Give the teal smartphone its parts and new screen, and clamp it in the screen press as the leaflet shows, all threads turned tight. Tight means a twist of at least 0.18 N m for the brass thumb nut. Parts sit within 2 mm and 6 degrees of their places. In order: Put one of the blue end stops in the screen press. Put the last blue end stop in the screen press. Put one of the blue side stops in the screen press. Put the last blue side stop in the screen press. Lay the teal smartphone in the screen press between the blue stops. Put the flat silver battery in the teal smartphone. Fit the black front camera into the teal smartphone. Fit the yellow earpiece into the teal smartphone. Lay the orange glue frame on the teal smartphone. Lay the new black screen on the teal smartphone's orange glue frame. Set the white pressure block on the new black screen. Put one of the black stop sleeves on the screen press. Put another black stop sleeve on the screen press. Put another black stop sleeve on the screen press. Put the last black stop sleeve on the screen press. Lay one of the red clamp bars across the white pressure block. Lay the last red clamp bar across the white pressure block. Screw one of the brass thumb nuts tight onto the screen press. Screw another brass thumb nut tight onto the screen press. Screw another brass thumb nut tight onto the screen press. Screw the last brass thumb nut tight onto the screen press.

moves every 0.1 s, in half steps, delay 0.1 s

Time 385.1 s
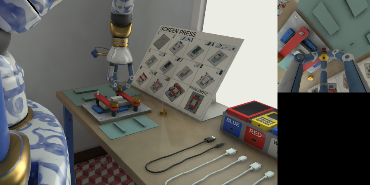C521 R486578464500600499566500575019t500484646i516509646m484509646e491471395

R501500502500614500500e500500500
R501500502500614500500e503502497
R501500502500614500500e500500500
R500500500500614500500e498498499
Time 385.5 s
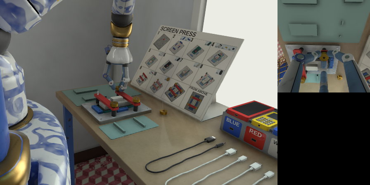C521 R486578464499600499600501500019t500484646i515509646m484510646e491471395

R500500500500614500500
R498500501500608500500
R498500501500582500500
R498500501500552500500i486493492
